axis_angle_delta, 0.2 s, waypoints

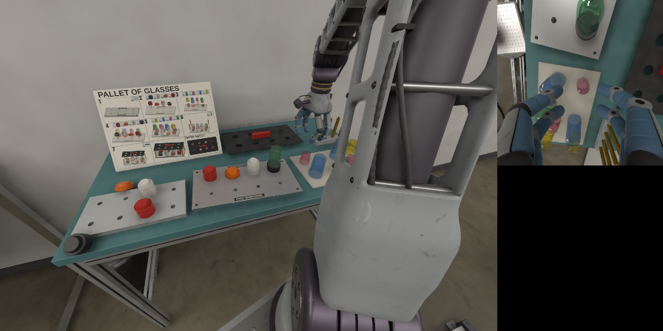R 682 -334 142, 0 0 -100, 100 -6 0, 50, tips 18 -33 147, 18 33 147, -18 33 146, -18 -34 147. Base. Camera 300 146 467, 66 -39 -64, -51 -86 0

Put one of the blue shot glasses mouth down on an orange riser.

position: -1.1 -5.2 -0.4; rotation: -0.98 0.17 -0.04 0.4; gripper: 5.0; thumb: 0.0 0.0 0.0; index: 0.0 0.0 0.0; middle: 0.0 0.0 0.0; ring: 0.0 0.0 0.0
base: 0.0 0.0 0.0
